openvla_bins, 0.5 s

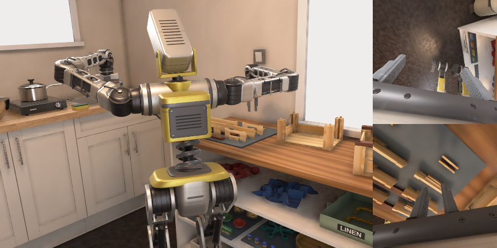R 354 -80 1754, 6 97 24, 100 -7 2, 25. L -385 -131 1645, 6 97 25, 98 -11 19, 110. Base. Camera 509, -6 -97 -25

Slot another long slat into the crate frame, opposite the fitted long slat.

73 132 177 123 61 111 57 128 128 128 128 128 128 255 128 128 128
